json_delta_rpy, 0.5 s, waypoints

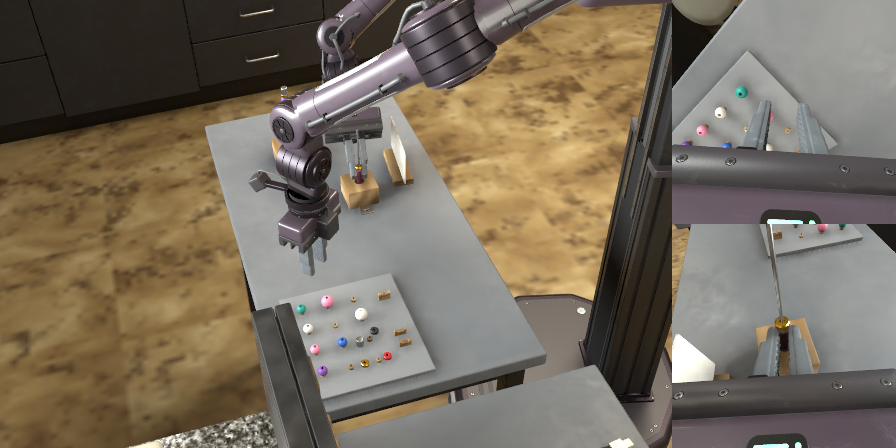R 457 -30 58, -9 86 -50, 99 10 0, 9. L 536 227 81, 0 0 -100, -53 -85 0, 26. Base. Camera 450 1227 1067, 3 -74 -67, -100 0 -5

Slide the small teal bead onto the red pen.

{"right": {"position": {"x": -0.1, "y": 0.0, "z": 0.0}, "grip": 0.00}, "left": {"position": {"x": 23.2, "y": 50.5, "z": -25.1}, "rotation": {"roll": -0.3, "pitch": -0.2, "yaw": -2.2}}, "base": {"forward": -0.1, "left": 0.1, "turn_left": 0.0}}
